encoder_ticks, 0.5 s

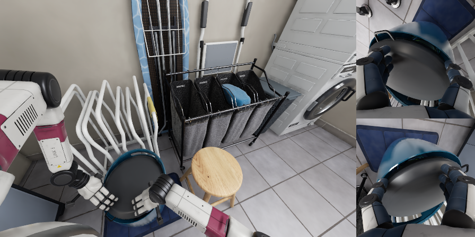R joints 74 -8 93 78 -136 -67 -61, 420 230 452, -12 36 -93, -78 54 31, 112, tips 0 -71 142, 23 61 147, 0 59 147, -23 64 147. L joints 134 48 -18 110 94 -30 106, 353 431 451, 8 -34 -94, 28 91 -31, 117, tips 0 74 142, 23 -60 147, 0 -60 147, -23 -60 148. Torso joints 8. Camera 342 36 1129, 67 32 -67, 43 -90 0
2885,1963,3104,2931,501,1281,1360,112,0,-71,142,23,61,147,0,59,147,-23,64,147,3575,2599,1838,3297,3112,1703,3253,117,0,74,142,23,-60,147,0,-60,147,-23,-60,148,8

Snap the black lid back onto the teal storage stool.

2895,1944,3124,2889,573,1269,1315,97,1,-57,146,23,61,147,-2,59,147,-23,64,147,3567,2545,1823,3271,2999,1691,3415,102,0,62,145,23,-60,147,0,-60,147,-23,-60,149,8
